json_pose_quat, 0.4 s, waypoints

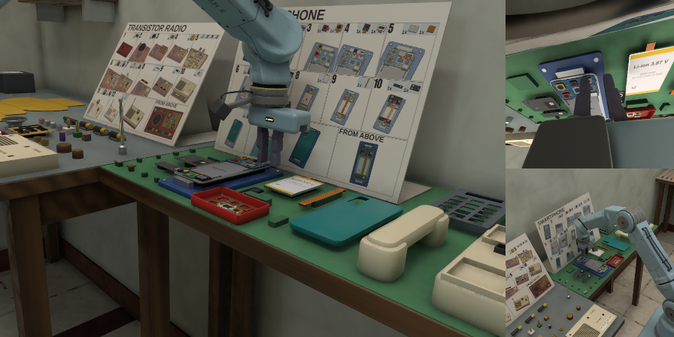R 644 -117 37, 0 1 -100, 0 -100 -1, 18. Camera 104 -597 222, 70 66 -28, 69 -72 4
{"arm": {"position": [0.644, -0.117, 0.037], "rotation": [0.003, -1.000, 0.001, 0.001], "gripper": 0.018}}

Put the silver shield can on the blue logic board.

{"arm": {"position": [0.551, 0.009, 0.052], "rotation": [0.001, -1.000, 0.001, 0.003], "gripper": 0.023}}
